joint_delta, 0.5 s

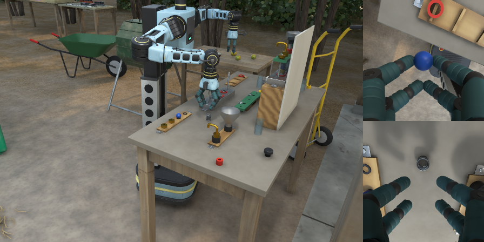R joints 117 109 -125 122 78 -87 30, 317 -442 935, -1 1 -100, 97 -24 -1, 33, tips 18 -25 131, 19 24 131, -19 24 131, -19 -24 131. L joints 105 92 -101 136 -88 93 -41, 328 317 1020, 0 0 -100, 8 -100 0, 20, tips 19 17 131, 19 -18 131, -19 -7 127, -19 7 127. Torso joints 737. Base. Camera 514 -1680 1481, -22 86 -46, 96 26 3

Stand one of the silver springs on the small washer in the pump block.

R498497495519487507507500t500500500i500500500m500499500r500500500 L500501500500500499500485t500491497i500514495m500501499r500498499
